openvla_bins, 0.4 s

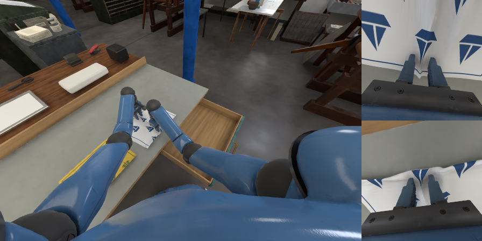R -147 50 829, -1 57 82, -55 68 -48, 29. L -308 -31 886, 0 57 82, -55 69 -48, 30. Base. Head -11 55. Camera 1542, 0 -57 -82

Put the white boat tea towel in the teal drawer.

127 128 128 128 129 127 70 128 128 128 128 128 128 72 128 128 128 128 128
